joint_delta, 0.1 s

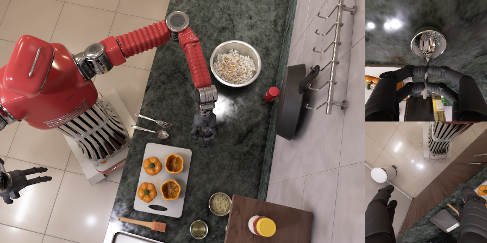R joints 138 46 -90 108 129 -109 -21, 380 -200 290, 0 0 -100, 0 100 0, 126, tips 18 -74 147, 18 74 147, -18 74 147, -18 -74 147. L joints 119 86 -110 104 -78 60 69, 534 453 57, 47 -29 -83, 59 81 5, 0, tips 18 10 130, 18 -7 130, -18 -9 130, -18 9 130. Torso joints 367. Camera 727 224 1412, -22 14 -97, 53 85 0

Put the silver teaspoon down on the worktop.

L499460499485475547531500t500499499i500502499m500504498r500495498
